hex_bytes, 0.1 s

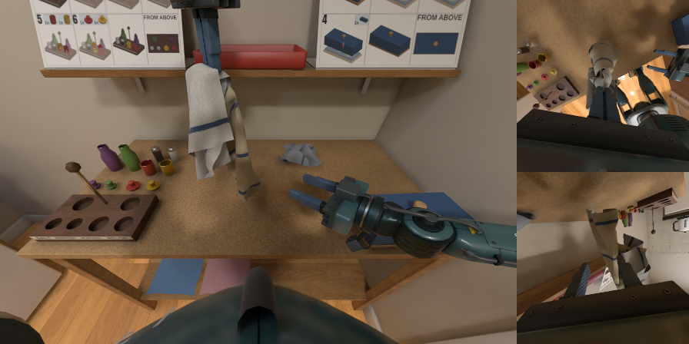R 101 287 276, -74 17 65, -65 3 -76, 50. L -82 59 357, -1 100 0, 73 0 -68, 3. Base. Head 0 41. Camera 511, 0 66 75, 100 0 0

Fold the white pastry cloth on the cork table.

8008008008008008008C3800800800800800800FFF800800800800800
